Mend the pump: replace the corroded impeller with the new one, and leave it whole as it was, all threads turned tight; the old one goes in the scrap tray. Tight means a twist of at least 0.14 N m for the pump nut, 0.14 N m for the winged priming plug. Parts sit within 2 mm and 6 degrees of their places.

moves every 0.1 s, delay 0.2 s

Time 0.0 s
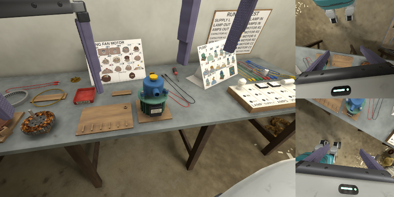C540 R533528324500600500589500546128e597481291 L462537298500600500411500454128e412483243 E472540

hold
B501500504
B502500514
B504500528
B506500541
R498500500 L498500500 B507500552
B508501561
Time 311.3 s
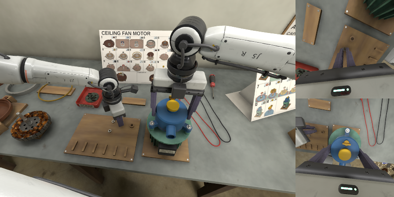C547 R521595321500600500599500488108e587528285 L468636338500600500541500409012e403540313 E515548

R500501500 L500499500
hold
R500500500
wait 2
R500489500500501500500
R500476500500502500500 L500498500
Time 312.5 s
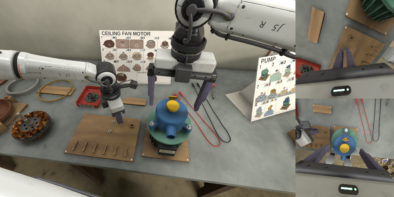C547 R523576320500600500598500482128e588521283 L468625339500600501541501409012e401534312 E515548

R554494488500505500500e543498473 L503439498
R556501487499504500500 L511442492
R556501488499504500500 L520447485
R556500488499504500500 L532460477500501501500
R557500488499505499500 L542475470
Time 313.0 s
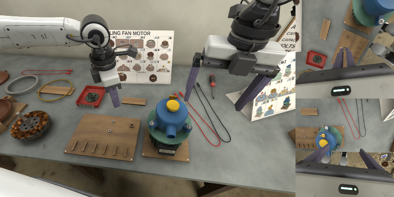C547 R555572313499600500596501473128e610519267 L475590334501600501540500408012e401521311 E515548

R557500488500505499500 L548489466e539485515
R555500488500504499500 L548498465e542486513
R552500488499504499500 L543504468499501499500e540494511
R547500490499504500500 L534509475e533499508
R536500493500503500500 L520514486e519505506
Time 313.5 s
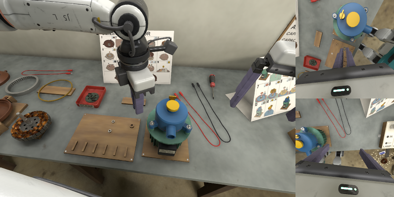C547 R583572307499600500594501466128e625523248 L497586317499600501539501408012e422514318 E515548

R524500495500502499500 L506516496
R511500498 L500511500
hold
hold
hold
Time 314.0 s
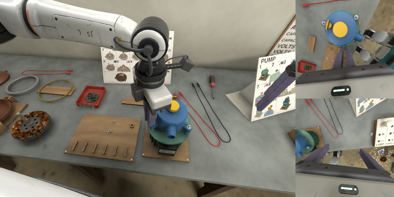C547 R594572304499600500593500463128e629525240 L502593313500600500539500408012e428516320 E515548

hold
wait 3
R499500501 L500504501
L500508501
R500501500 L500508500
L500506499
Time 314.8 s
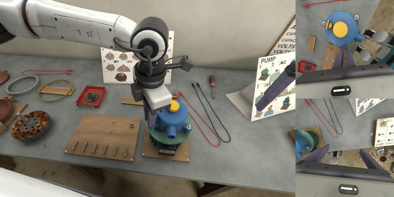C547 R594572305500600500593500463128e629524241 L502594314500600500538500408012e428517320 E515548

L500504500
L500501500
hold
hold
L500501501500519500500
L499501503500538500500
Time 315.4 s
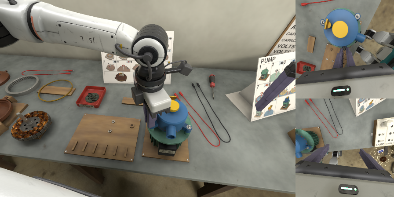C547 R594572304500600500593500463128e629525241 L502596313500600500538500408012e428518320 E515548

L500501503500545500500
L500501503500546500500
L501501503500546500500e501501500
L501501503500542501510
L501501501500526501506
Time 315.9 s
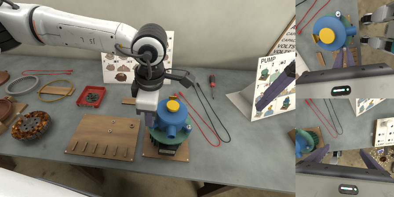C547 R594572304500600500593500462128e629525241 L502596315501600500460500408012e427520321 E515548

L500501500500509500500
hold
L501500501
L501500501500500500500
L500500500500496500500
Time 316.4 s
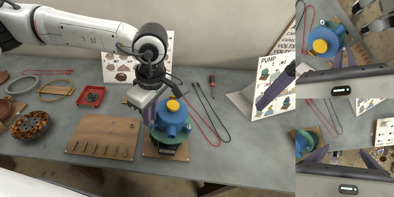C547 R594572304500600500593500463128e629524241 L502596315500600500440500420018e428521321 E515548

L499499498500477500500
L498499497500457500500
L498500497500447500500
L499500496500445500500
L501500496500446500500e502492499
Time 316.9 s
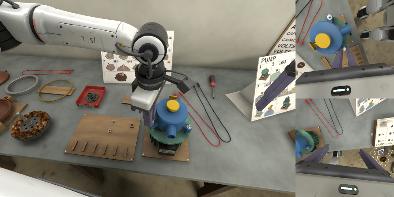C547 R594572304500600500593500463128e629524241 L502595315500600500480500402018e427519320 E515548

L502499496500446500500e503491499
L503499496500446500500e503492499
R500500500 L503500497500446500500e504493499
L503499498500445500500
L503499498500449500482
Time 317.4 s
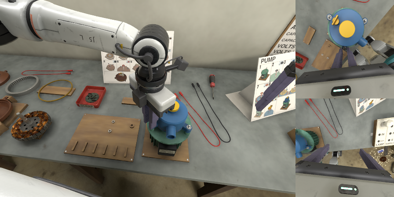C547 R594572304500600500593500463128e629525241 L503595312500600500582500442018e429516320 E515548

L502500499500469500500
hold
L500500500500499500500
L500500501500504500500
L498500501500523500500
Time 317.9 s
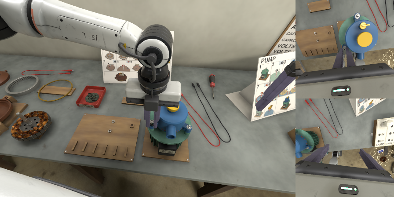C547 R594572305500600500593500463128e629525241 L504595312500600500599500487012e430514320 E515548

L497500502500544500500e496503500
L497500503500553500500
L497500503500554500500
L498500504500554500500
L499500504500554500500
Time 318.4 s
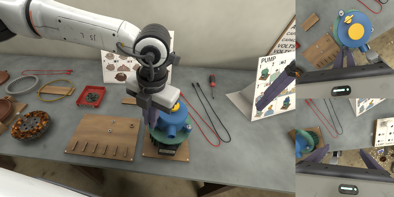C547 R594572305500600500593500463128e629524241 L502595313500600500563500422012e428517320 E515548

L500500504500554500500e497504501
L500500504500554499500e498503500
L501500504500555499500
L502500504500551500510
L502500502500531500506
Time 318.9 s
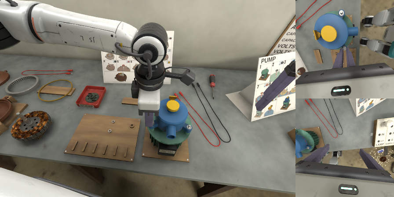C547 R594572305500600500593500463128e629525241 L502595315500600500474500403012e427520321 E515548

hold
L500500500500502500500
hold
L501500500
L500500499500495500500
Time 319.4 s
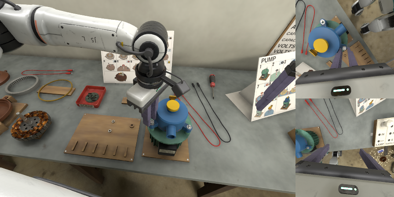C547 R594572305500600500593500463128e629524241 L502595316500600500439500421018e427521321 E515548

L499500498500476500500
L498500497500456500500
L499500496500448500500e500491498
L500500496500446500500
L501500496500445500500
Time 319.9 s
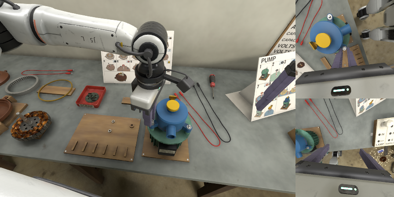C547 R594572305500600500593500463128e629525241 L502595315500600500481500402018e427519320 E515548

L502500496500445500500
L502500496500446500500
L502500497500446500500
L503500498500446500500e505491499
L504500499500449500482
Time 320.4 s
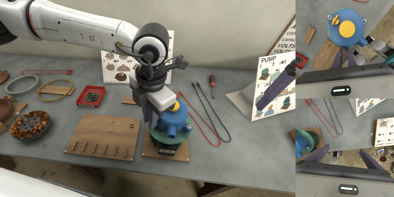C547 R594572305500600500593500463128e629524241 L503595312500600500582500442018e429516320 E515548

L503500499500469500500
L501500500500490500500
hold
L500500500500504500500
L498500501500523500500
